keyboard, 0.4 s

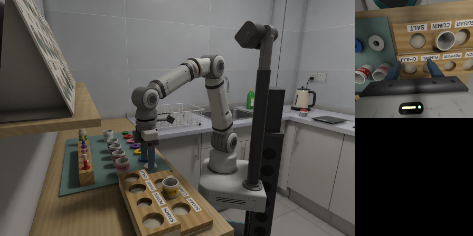R -104 323 668, 0 100 -1, 44 -1 -90, 70. Base. Camera 435, 0 24 97, 100 0 0

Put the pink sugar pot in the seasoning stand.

> a75 f7 w59
